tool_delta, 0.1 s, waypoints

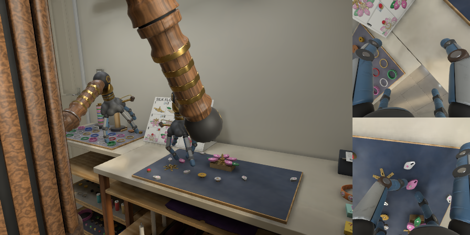R 13 425 1084, 0 100 0, 96 0 29, 34, tips 0 -27 179, 144 0 160, 0 27 179, -144 0 159. L -310 326 1264, 19 94 28, 83 0 -55, 195, tips 0 110 179, 110 0 179, 0 -110 179, -110 0 179. Base. Camera 470, -1 21 98, 100 4 0

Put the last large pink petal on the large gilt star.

R500500507500500500502t500499500i503500497m500501500r498500498 L500500500500499500500 B500500500
